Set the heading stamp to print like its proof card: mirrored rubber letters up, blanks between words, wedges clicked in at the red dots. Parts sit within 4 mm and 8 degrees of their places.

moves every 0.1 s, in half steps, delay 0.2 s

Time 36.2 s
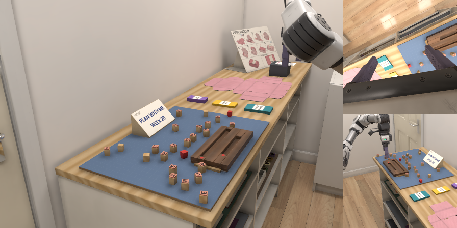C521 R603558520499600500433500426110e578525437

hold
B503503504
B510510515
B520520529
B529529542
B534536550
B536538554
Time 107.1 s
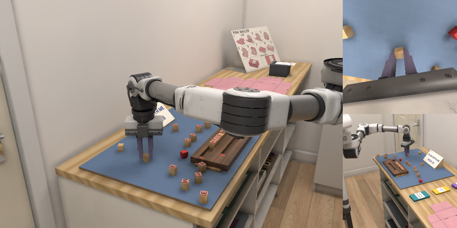C521 R476617464500600500600500498019e534556396

R508446501
R522450503500504500500
R546462506500512500500
R575474511500522500500
R599482516500528500500
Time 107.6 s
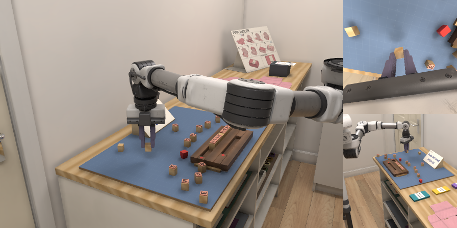C521 R480607465499600500600501494019e536550394

R613492518500530498500
R617498519500532498500
R619500517500532498500
R613502516500530498500
R601506514500528498500
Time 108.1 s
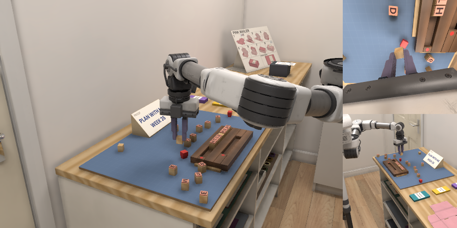C521 R508605469499600500595501467019e543547386

R579510513500522498500
R553512510500514498500
R529508506500508498500
R512504502
hold
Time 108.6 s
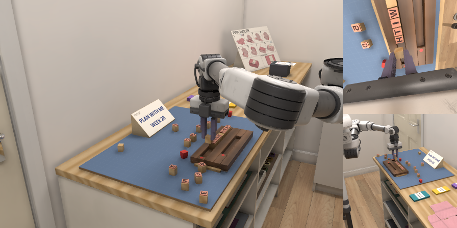C521 R526607472499600500588500452019e544547384

hold
hold
R500514500
R500526500
R500528502
R500522502500500502500
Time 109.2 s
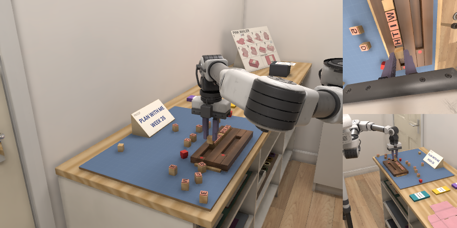C521 R527609472500600500588500452019e544548384

R500516502
R500514500
R500514502
R500512502
hold
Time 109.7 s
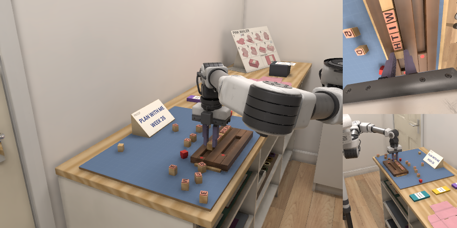C521 R527614472499600500588501452019e543550384

R500502500
hold
hold
R500500500500500500512
hold
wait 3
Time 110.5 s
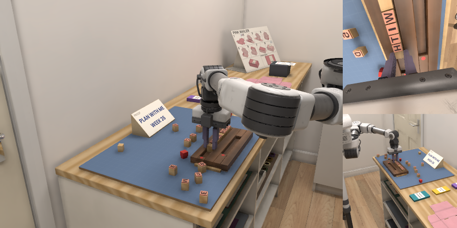C521 R527615473499600500588501452022e543551384

hold
R500490500
R500472500
R498462498500494500500
R495468493500484500500
R490482482500464500500
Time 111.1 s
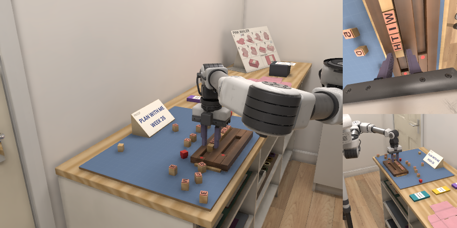C521 R527611473499600500588501452031e544548384

R486494472500438500500
R483498463500420500500
R480500459500410500500
R480500457500406500500
R480500457500406500500e532486476
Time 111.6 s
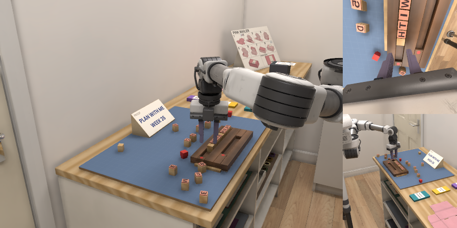C521 R524608466499600500600501499031e550543380

R480500457500406500500e532486476
R478502456500406500500
R478500456500406500500e531484480
R480500459500406500500e524512475
R480500457500404500500e523512477
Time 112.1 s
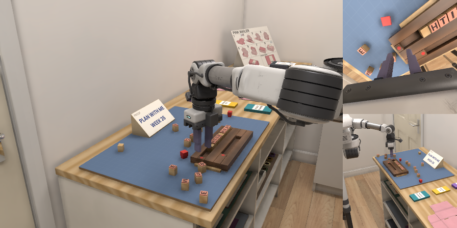C521 R518608455499600500567501574031e558539374

R480500457500404500500
R480500457500406502500
R480500459500406500500e520506485
R478500456500406500500e517518482
R478502456500406500500e518504486
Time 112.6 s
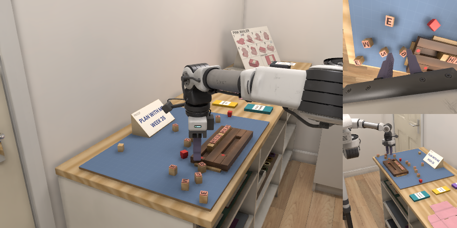C521 R513608443499600500488500599031e565540369

R480502457498406500500e521482493
R480504457500406500500e519484497
R479508461500410500500e512516488
R483514463500418500500e508524487
R488516472500436500500e505514493
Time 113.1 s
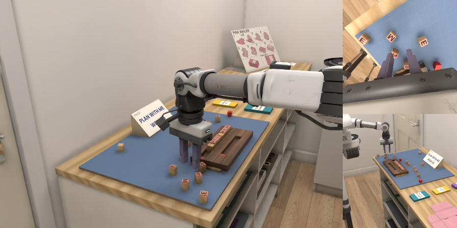C521 R508608432499600500417499556031e569540367

R493512481498458500500
R495508489500478500500
R497504495500490500500
hold
hold
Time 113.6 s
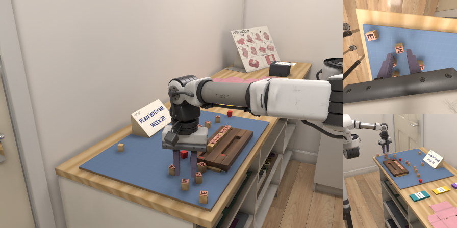C521 R505611426500600500401500517031e570542365

hold
R502516500
R502530500500502500500
R500532502
R500522502
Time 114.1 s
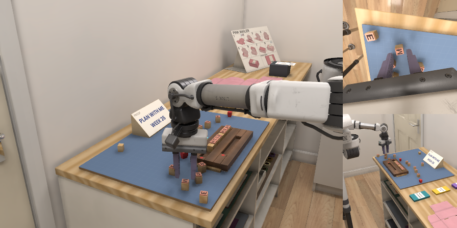C521 R505614426500600500401500517031e569543365

R500512500
hold
hold
hold
R500500500500500500469
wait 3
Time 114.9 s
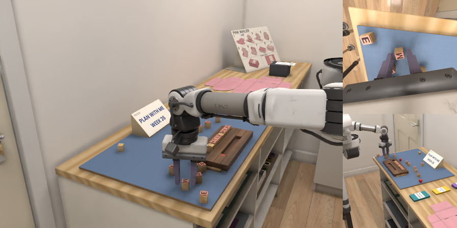C521 R505617426500600500401500517031e569544365

hold
hold
R500486500
R500460500
R502444502500506502500
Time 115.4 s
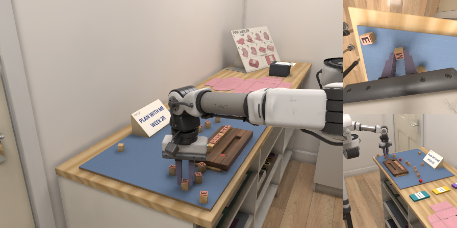C521 R505617426500600500401500517019e569544365

R503450507500516500500
R506462515500536500500
R510474528500560500500
R515484535500580500500
R519494539500590500500e479526503
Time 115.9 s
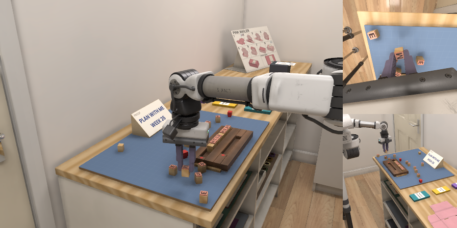C521 R506606429499600500406499535019e570540366

R519498539500594500500
R519500539500594500500
R519500539500594500500
R519500539500594500500
R519500539500594500500
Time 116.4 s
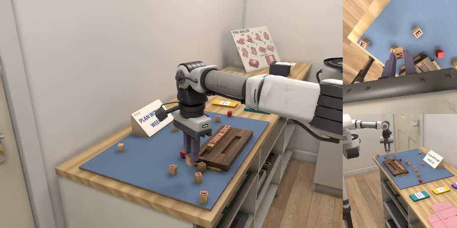C521 R511604439499600500461500592019e565546367

R517500539500594500500
R519500539500596500500
R519500539500596500500
R519500539500594500500
R519500539500594500500e469524520
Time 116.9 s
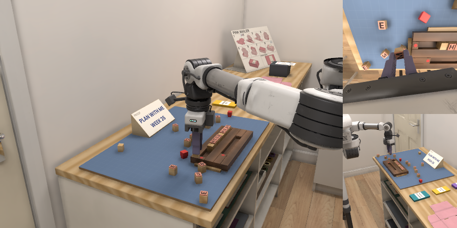C521 R516604449499600500544501590019e558550370

R519500539498594500500e467524522
R519500539500594500500
R519502539500594500500
R519504539500594500500
R517506537500590500500
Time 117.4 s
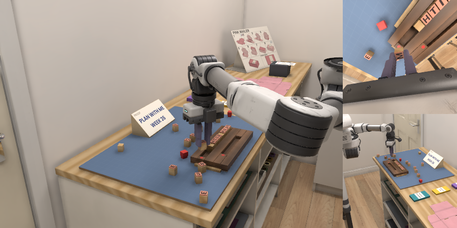C521 R520604459499600500597501526019e550556376

R516510533500582500500
R512510526500564500500
R508508517498542500500
R505504511498524500500
hold
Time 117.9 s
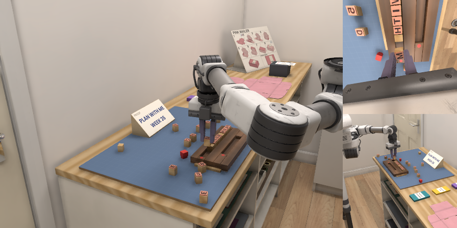C521 R524606467499600500591501458019e544560381

hold
hold
hold
R500512500
R500526500
R500528500
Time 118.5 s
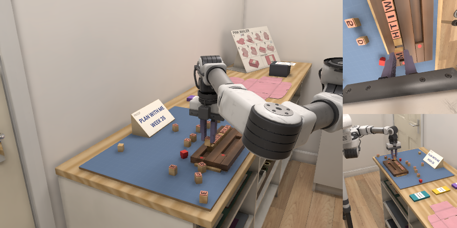C521 R524607468499600499587501451019e544560382

R500522500
R500516500
R500514500
R500512502
R500510502
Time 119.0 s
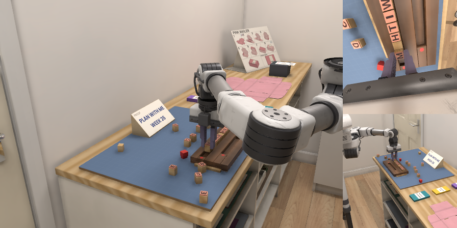C521 R525613468499600499587501452019e544563381

R500506502
R500502500502500500500
hold
hold
R500500500500500500512
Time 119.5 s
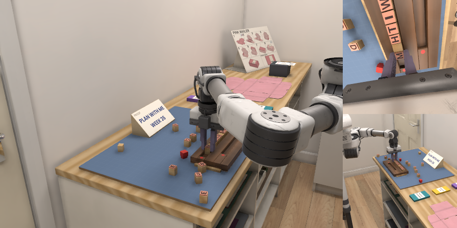C521 R525615469499600500588501452019e544564381

hold
hold
hold
hold
hold
R500498500
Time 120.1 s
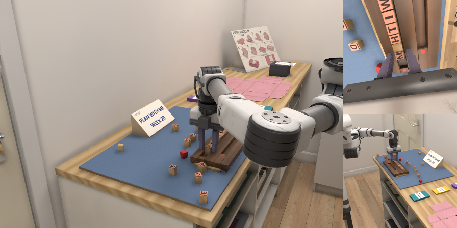C521 R525615469499600500588501452031e544564381

R500482500
R500464502500498500500
R502464514500488500500
R508476531500474500500
R516488559500452500500
R522496584500430500500
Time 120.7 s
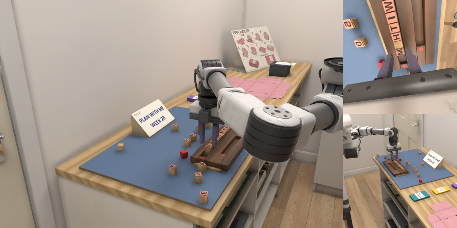C521 R525609470499600500590501457031e542559384

R526500603500414500500
R527500609500408500500e447470606
R531500611500406500500e452474610
R530500613502404500500
R528500613502404500500
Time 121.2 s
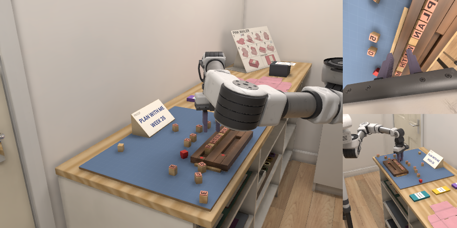C521 R531608494499600499597501523031e529552408

R529502611502404500500
R529502611502404500500
R529502611502406500500
R526506601500414500500
R522512586500426500500
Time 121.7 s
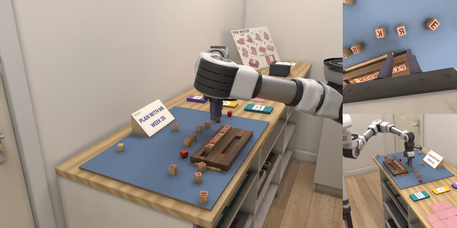C521 R539608524499600500546500589031e524544439

R516516561502446500500
R509516538502468502500
R504510517500484502500
hold
hold
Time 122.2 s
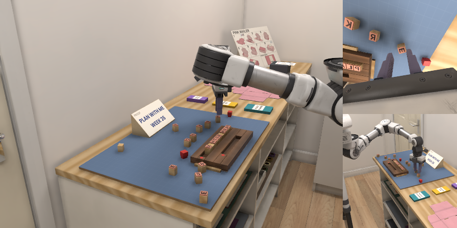C521 R543611541499600500498500600031e525543454

hold
hold
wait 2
R498500498
hold
hold
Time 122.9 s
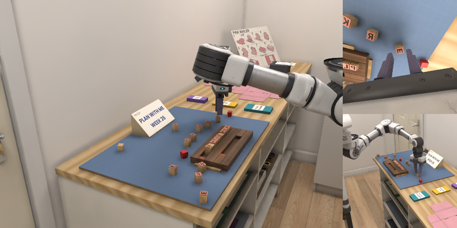C521 R543611541499600500497500600031e525543454

hold
R502518500
R502532500
R500534500
R500522500
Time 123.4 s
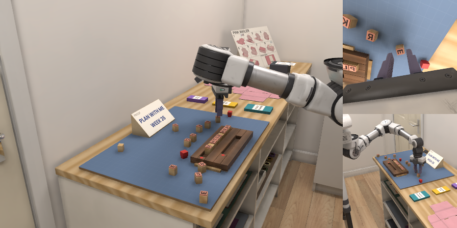C521 R543614541499600500497500600031e525544455

R500512500
hold
hold
hold
R500500500502500498469
hold
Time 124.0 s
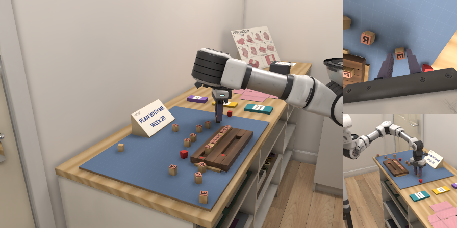C521 R543618541499600500497500600031e524546455

R500500500500500500500
hold
hold
hold
hold
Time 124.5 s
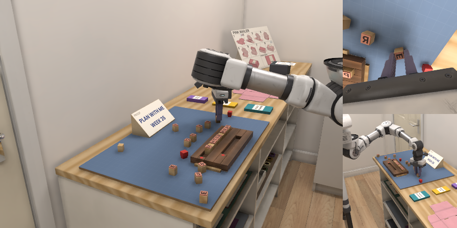C521 R543618541499600500497500600019e524546455

hold
R500486500
R500460500
R497446492500506500500
R495450479500516500500
R486464454500536500500
R479474422500560500500e493506418
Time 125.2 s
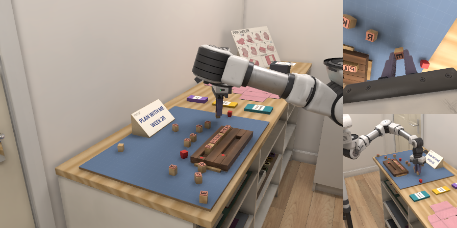C521 R543610540499600501500499600019e525542452

R472482399500580500500e493520392
R470492387500590500500
R468498382498594500500
R469500380498596500500
R468500382498596500500
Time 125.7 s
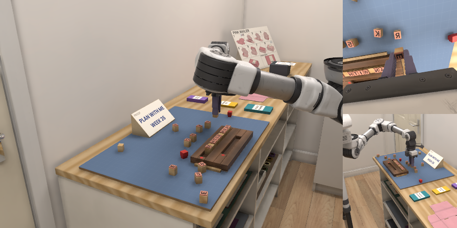C521 R536605517499600501558499581019e525546424

R468500382500596500500
R468500382500594500500
R468502382500594500500e554546391
R469504389498590502500e556544403
R472506399498582502500e554544421
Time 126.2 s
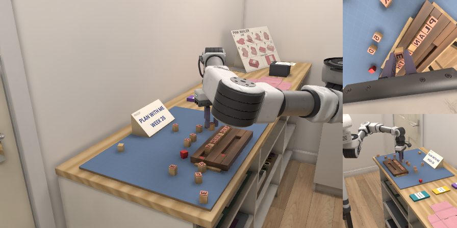C521 R528605486499600502600500510019e536556393

R477508422498566500500e545530442
R483512447498544500500e532520462
R492510473498524500500e517512478
R497504490500510500500
hold
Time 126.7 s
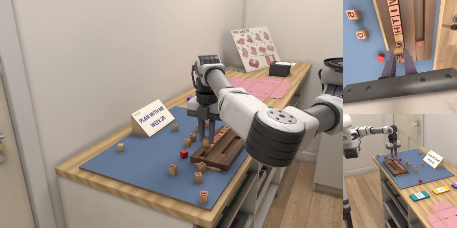C521 R522607465500600501589501454019e546564379

hold
hold
hold
R500514500
R500526500
R500528500
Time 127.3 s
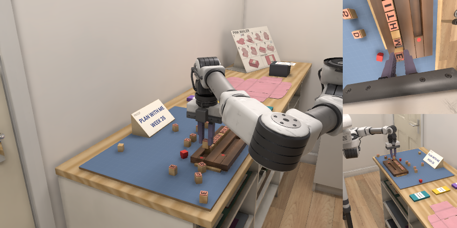C521 R522608464500600501587501452019e546564378

R500520502
R500516502
R502514502
R502514502
R500512502
